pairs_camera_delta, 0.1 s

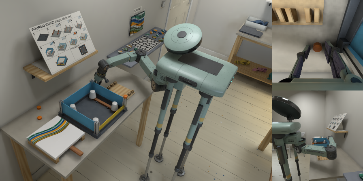R -329 -36 1988, -32 65 69, -54 47 -70, 45. Base. Camera 2085, 11 -78 -62

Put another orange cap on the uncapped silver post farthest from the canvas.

position x=+0 y=+0 z=+0 grip=-24 | base forward=+0 left=+0 turn_left=+0.0
